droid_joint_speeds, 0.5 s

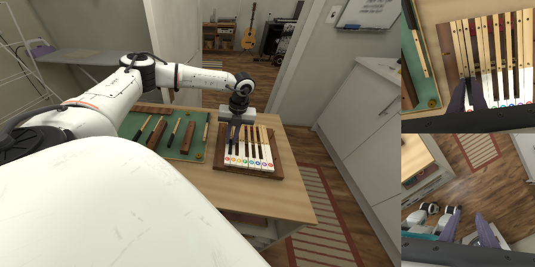R joints 88 70 -57 130 -70 113 -116, 310 -290 1075, 0 0 -100, -1 -100 0, 40. L joints 87 50 -97 87 -92 81 76, 511 299 881, 0 0 -100, 61 -79 0, 15. Torso joints 376. Base. Head 48 44. Camera 125 61 1349, 48 53 -70, 75 -67 0

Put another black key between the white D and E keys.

[0.00, 0.00, 0.00, 0.00, 0.00, 0.00, 0.00, 0.69, 0.14, 0.08, 0.07, 0.08, 0.08, 0.19, -0.01, 0.88, 0.000, 0.000, 0.000, 0.000, 0.00, 0.00]
